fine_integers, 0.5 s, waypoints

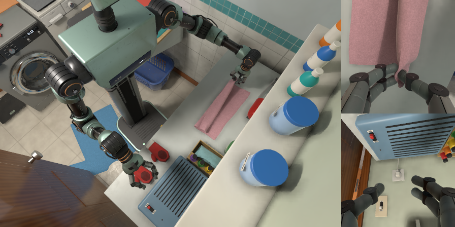R 510 -259 1144, 77 0 -64, 0 100 0, 45, tips 0 -32 145, 12 31 146, -12 30 146. L 418 537 952, -6 0 -100, -96 -29 6, 0, tips 0 8 143, 12 -8 145, -12 -7 144. Base. Camera 605 -218 2033, -27 25 -93, 69 72 0
51022,-25915,114401,-8,22700,-3,4528,0,-3200,14524,1152,3064,14647,-1152,3011,14638,41837,53683,95168,24923,-18523,-696,0,0,762,14267,1152,-838,14491,-1151,-746,14449,0,0,0

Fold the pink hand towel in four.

51043,-25948,114381,-3,22704,8,4612,0,-3209,14520,1151,3097,14679,-1152,3105,14609,42805,54058,94472,24635,-18771,-699,0,0,-1056,13249,1151,528,13800,-1152,580,13805,8,20,3
